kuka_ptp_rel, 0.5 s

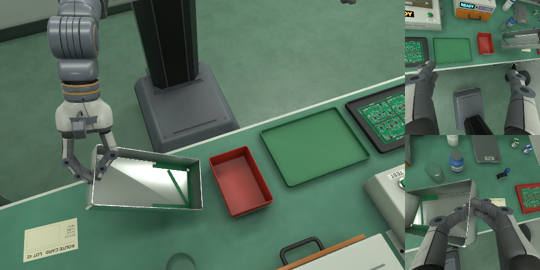R joints 12 96 134 -8 -60 83, 724 -350 1088, 55 -25 -80, -13 -97 21, 0, tips 0 -9 145, 12 4 145, -12 8 146. L joints 14 116 26 25 -90 76, 560 187 1222, 49 -32 -81, -19 -95 26, 126, tips 0 75 145, 12 -74 147, -12 -74 147. Torso joints 715. Camera 1009 -219 1614, -48 15 -87, 34 94 -2

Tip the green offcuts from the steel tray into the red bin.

R: PTP_REL {A1 -3.35, A2 2.59, A3 19.8, A4 -1.75, A5 -16.36, A6 17.14}
